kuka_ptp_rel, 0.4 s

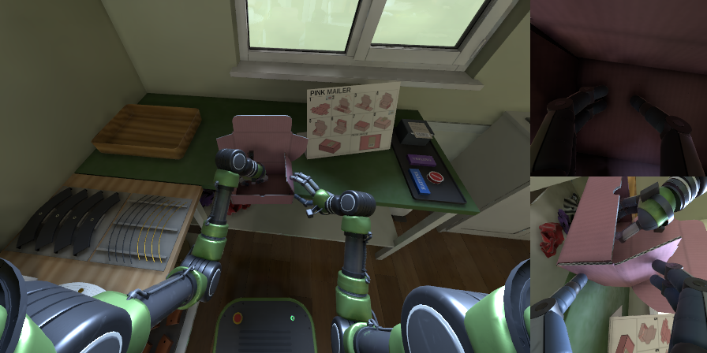R joints 8 -6 126 30 -96 -43, 530 -117 75, 68 70 -22, 17 15 97, 89, tips 0 -53 145, 12 54 147, -12 52 147. L joints -15 17 106 30 -93 109, 597 51 22, 33 7 -94, 5 -100 -6, 31, tips 0 25 146, 12 -23 147, -12 -23 146. Torso joints 448. Base. Head 0 52. Camera 105 -1 687, 61 0 -79, 0 -100 0

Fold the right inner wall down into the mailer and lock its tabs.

R: PTP_REL {A1 -6.95, A2 3.95, A3 1.93, A4 -14.42, A5 -4.77, A6 -3.64}
R: GRIP(75.4)
R: SET_thumb({thumb_x 0.0, thumb_y 6.7, thumb_z 0.0})
R: SET_index({index_x 0.0, index_y -4.1, index_z -0.3})
R: SET_middle({middle_x 0.0, middle_y -6.3, middle_z -0.1})
L: GRIP(30.2)
L: SET_thumb({thumb_x 0.0, thumb_y -1.6, thumb_z -0.2})
L: SET_middle({middle_x 0.0, middle_y 1.2, middle_z 0.0})
